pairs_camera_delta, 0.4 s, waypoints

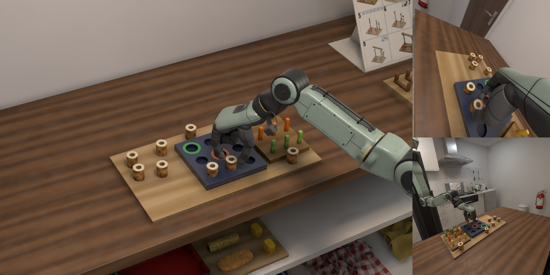R 61 45 1711, -3 78 63, -93 -25 26, 19, tips 19 28 149, 20 80 150, 8 53 81, -13 49 73. Camera 1174, 3 -78 -63

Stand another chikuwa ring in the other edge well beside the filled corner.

position x=-68 y=-13 z=-18 grip=+7 thumb thumb_x=+0 thumb_y=-4 thumb_z=-1 index index_x=-1 index_y=+8 index_z=-1 middle middle_x=-1 middle_y=-1 middle_z=+8 ring ring_x=+0 ring_y=-1 ring_z=+7
